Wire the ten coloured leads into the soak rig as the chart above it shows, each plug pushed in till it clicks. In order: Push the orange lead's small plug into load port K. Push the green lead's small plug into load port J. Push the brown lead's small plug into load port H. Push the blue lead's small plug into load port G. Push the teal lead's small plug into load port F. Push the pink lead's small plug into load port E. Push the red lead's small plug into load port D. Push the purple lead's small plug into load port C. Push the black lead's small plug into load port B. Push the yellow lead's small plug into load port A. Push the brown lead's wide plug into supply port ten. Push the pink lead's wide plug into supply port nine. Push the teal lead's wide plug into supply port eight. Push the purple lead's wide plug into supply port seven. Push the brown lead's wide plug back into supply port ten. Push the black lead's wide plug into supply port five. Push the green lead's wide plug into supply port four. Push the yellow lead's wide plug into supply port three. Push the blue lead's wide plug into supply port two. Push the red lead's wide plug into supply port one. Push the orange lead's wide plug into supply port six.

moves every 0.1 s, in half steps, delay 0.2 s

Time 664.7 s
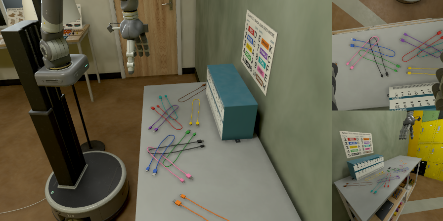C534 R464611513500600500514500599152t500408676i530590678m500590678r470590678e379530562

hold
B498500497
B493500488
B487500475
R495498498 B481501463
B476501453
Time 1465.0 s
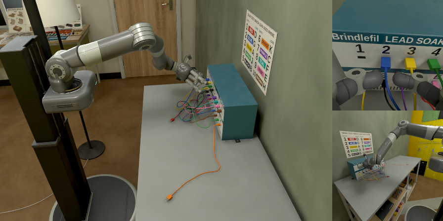C534 R547683604589546499501497400014t500481658i530624657m500518660r470627655e471589528

R471446499505508538500e475442474
R480448500509510539500e477450474
R481452497513512536500e483464473
R477462494518516531500
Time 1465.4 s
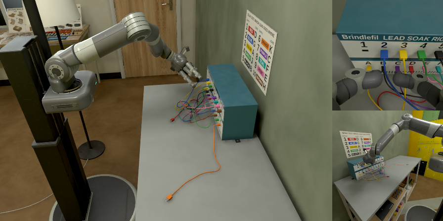C534 R538673603577564497498498400013t500481658i530625657m500517660r470626656e466577522

R471476487523522524500
R466488482525526516500
R462496480526528509500
R462502479527530503500e484482470
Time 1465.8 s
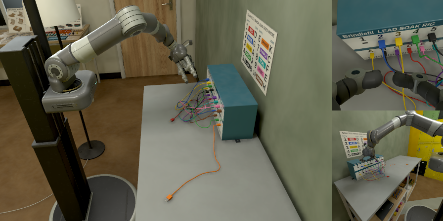C534 R532665601561580499484510402013t500481658i530625657m500517660r470625657e463570516

R463506476526530499500
R463510476526530495500
R461512477523530494500
R459516475519532494500e487484498
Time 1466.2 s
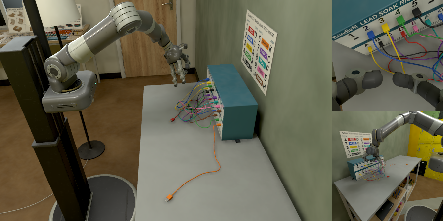C534 R524665597558581502463529412013t500481658i530625657m500517660r470625657e459565510

R461516475517534495500e491486506
R462518472517536493500e493484516
R462520472515536493500e494486523
R462522470511538496500e496490531
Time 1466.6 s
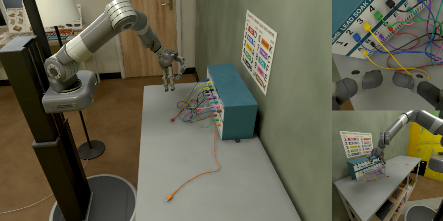C534 R515669591563578501445545430013t500481658i530625657m500517660r470625657e456561509

R464522470508540497500e499492537
R466524470506540497500
R468526469506540499500
R470528469505540503500
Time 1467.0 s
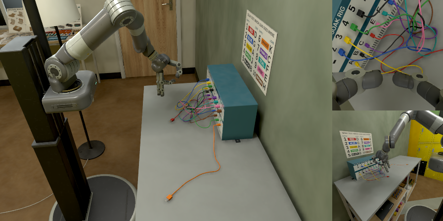C534 R507673584565575490430554453013t500481658i530625657m500517660r470625657e455559514

R474528468503540506500e508508533
R479530471503540508500e511512526
R482532471504540509500e510516521
R487532472502538512500e512520512
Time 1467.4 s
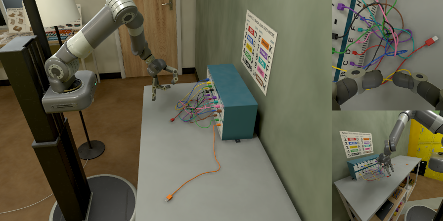C534 R500679577559577475419555479013t500481658i530625657m500517660r470625657e455559522

R491532473505536515500e514522501
R498534476505536517500e517524493
R504534475508534519500e519530484
R508534478510532521500e522532474
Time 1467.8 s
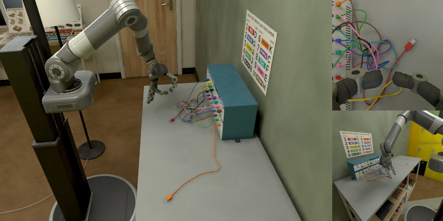C534 R496687570542582462412548506013t500481658i530625657m500517660r470625657e458562525

R510534478512532522500e523538467
R514536479513530524500e522544464
R517540481514528524500e521548460
R518544485516528521500e521552460
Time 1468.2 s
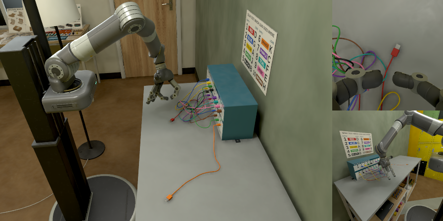C534 R497695565519590460411533532013t500481658i530625657m500517660r470625657e463570520

R520548486518530519500e521558460
R520556488517528517500
R521560492517524515500
R518552497514518512500
